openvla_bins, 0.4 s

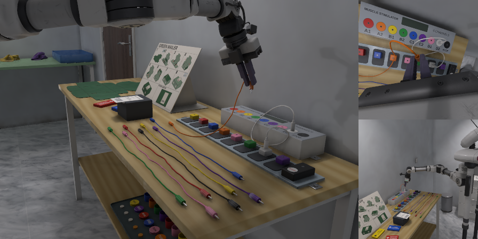R 215 -116 949, 39 85 35, 78 -9 -62, 10. Base. Camera 368, 0 -96 -30

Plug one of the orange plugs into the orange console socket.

128 118 181 175 164 121 1 128 128 128
